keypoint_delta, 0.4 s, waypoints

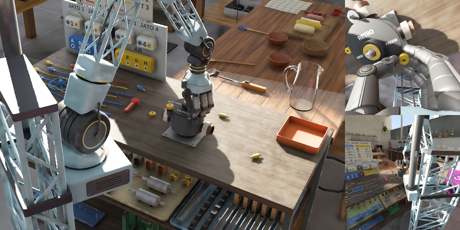R 123 1038 1572, 0 100 -1, 55 -1 -84, 22, tips 0 -19 175, 30 11 175, 0 25 179, -30 12 175. Base. Camera 2010, 2 56 83, 100 -4 0

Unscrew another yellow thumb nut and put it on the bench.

R498500497497500471504500530t500512496i500499500m500483495r500499500 B500500500
